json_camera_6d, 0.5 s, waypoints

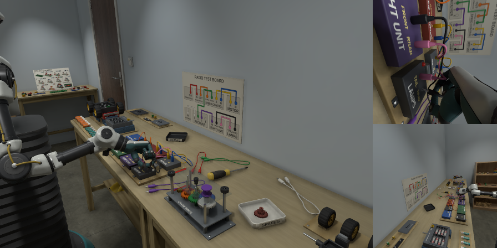R -142 174 1026, 62 76 -19, 62 -32 72, 0, tips 16 35 106, 19 56 108, 7 45 63, -10 43 56, -22 42 50. Base. Camera 533, -3 -95 -31
{"arm": {"position": [-0.142, 0.174, 1.026], "rotation": [-0.485, 0.563, 0.670, 0.618, -0.321, 0.718], "gripper": 0.000, "thumb": [0.016, 0.035, 0.106], "index": [0.019, 0.056, 0.108], "middle": [0.007, 0.045, 0.063], "ring": [-0.010, 0.043, 0.056], "little": [-0.022, 0.042, 0.050]}, "base": [0.000, 0.000, 0.000]}

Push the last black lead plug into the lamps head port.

{"arm": {"position": [-0.149, 0.176, 1.028], "rotation": [-0.485, 0.562, 0.670, 0.619, -0.321, 0.717], "gripper": 0.000, "thumb": [0.020, 0.054, 0.095], "index": [0.023, 0.038, 0.096], "middle": [0.007, 0.044, 0.063], "ring": [-0.011, 0.044, 0.055], "little": [-0.021, 0.042, 0.051]}, "base": [0.000, 0.000, 0.000]}
